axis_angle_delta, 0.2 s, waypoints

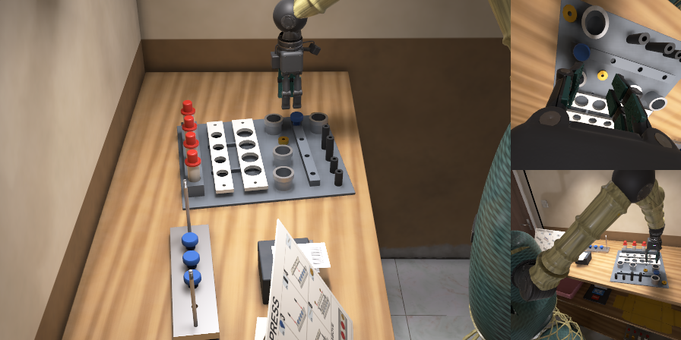R 731 -430 138, 0 1 -100, -49 87 1, 51. Base. Camera 200 1129 1088, 31 -75 -59, -93 -37 -2

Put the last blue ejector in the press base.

position: -0.7 -3.5 -1.1; rotation: -0.50 0.20 -0.84 0.9
base: 0.0 0.0 0.0
